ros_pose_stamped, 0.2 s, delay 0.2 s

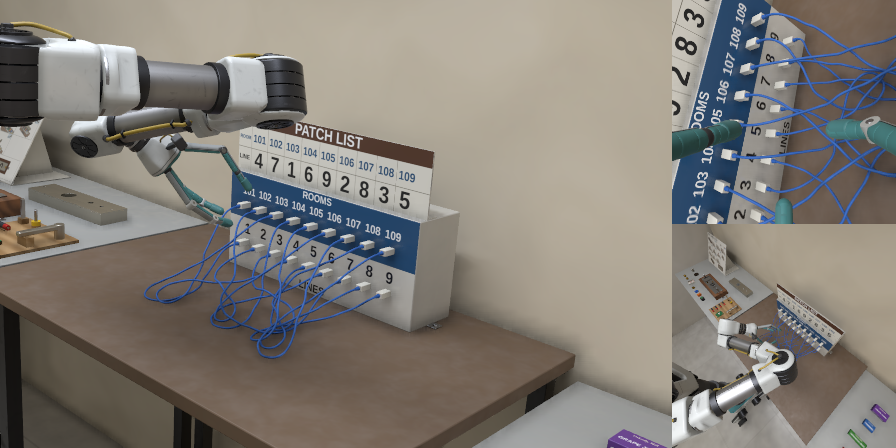R 537 -53 213, 69 -38 -61, -54 30 -79, 79, tips 0 -46 200, 40 23 199, -40 23 199. Base. Camera -512 -1253 646, 72 64 -28, 68 -73 7
pose: {position: {x: 0.5371, y: -0.0526, z: 0.2130}, orientation: {x: -0.454, y: 0.775, z: -0.378, w: 0.223}}
gripper: {position: 0.0794}
thumb: {thumb_x: 0.0000, thumb_y: -0.0462, thumb_z: 0.1996}
index: {index_x: 0.0401, index_y: 0.0229, index_z: 0.1994}
middle: {middle_x: -0.0398, middle_y: 0.0230, middle_z: 0.1994}
base: {forward: 0.0000, left: 0.0000, turn_left: 0.000}

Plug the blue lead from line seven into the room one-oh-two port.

finished: true
